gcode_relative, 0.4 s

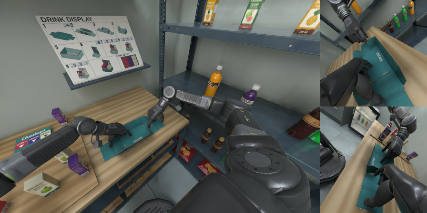R 437 -267 34, 0 0 -100, 7 100 0, 51, tips 15 2 125, 15 92 126, 6 44 74, -10 40 66, -22 39 60. L 464 -58 12, 0 -1 -100, -7 100 -1, 70, tips 15 13 122, 15 -102 124, 6 -43 75, -10 -40 66, -21 -39 60. Base. Head -34 40. Camera 76 -49 549, 62 -43 -66, -56 -83 2

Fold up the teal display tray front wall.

T1 G91 G1 X42.7 Y-26.6 Z20.0 A-0.2 B0.0 C-18.5 S50.5
T2 G91 G1 X0.0 Y0.0 Z0.0 A0.0 B0.0 C0.0 S55.0
T2 M100 (index) -1.1 0.1 -0.1
